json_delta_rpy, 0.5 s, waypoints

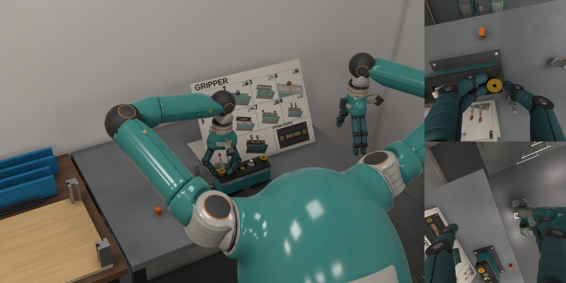R 337 -313 188, -1 0 -100, -98 18 1, 126, tips 0 -75 146, 12 74 147, -12 74 147. L 428 67 100, 0 1 -100, 10 99 1, 27, tips 0 22 145, 12 -21 146, -12 -21 147. Base. Camera -696 543 1060, 76 -30 -57, -37 -93 0

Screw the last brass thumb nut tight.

{"right": {"position": {"x": 0.0, "y": -0.1, "z": 0.0}, "index": {"index_x": 0.0, "index_y": -0.1, "index_z": 0.0}}, "left": {"rotation": {"roll": 0.0, "pitch": 0.0, "yaw": -10.1}, "grip": 0.03, "thumb": {"thumb_x": 0.0, "thumb_y": -3.6, "thumb_z": -0.1}, "index": {"index_x": 0.0, "index_y": 8.2, "index_z": 0.3}, "middle": {"middle_x": 0.0, "middle_y": 4.9, "middle_z": -0.7}}, "base": {"forward": 0.1, "left": 0.1, "turn_left": 0.0}}
